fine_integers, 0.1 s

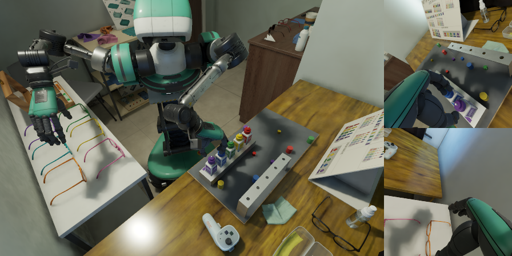R 444 -399 277, 0 0 -100, 100 0 0, 96, tips 15 -12 123, 21 106 124, 4 106 125, -13 107 122, -28 104 102. L 584 68 167, 0 -1 -100, 10 -99 1, 42, tips 15 -19 124, 23 -76 126, 6 -75 125, -10 -40 66, -21 -39 60. Base. Camera 987 -66 706, -70 12 -70, 22 97 -5
44358,-39851,27681,22210,22213,-13,9600,1495,-1203,12306,2111,10564,12424,395,10632,12533,-1254,10668,12163,-2815,10435,10223,58432,6779,16746,31252,1560,-62,4163,1535,-1873,12414,2336,-7552,12554,596,-7521,12508,-963,-4044,6621,-2140,-3871,5971,0,0,0

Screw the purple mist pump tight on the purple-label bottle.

44361,-39830,27681,22212,22218,-4,9600,1492,-1200,12307,2113,10562,12425,393,10631,12533,-1256,10666,12164,-2816,10434,10224,58564,6453,16143,30792,5791,-60,4125,1542,-1899,12416,2334,-7556,12552,595,-7536,12511,-965,-4048,6625,-2121,-3865,5971,-7,2,-1
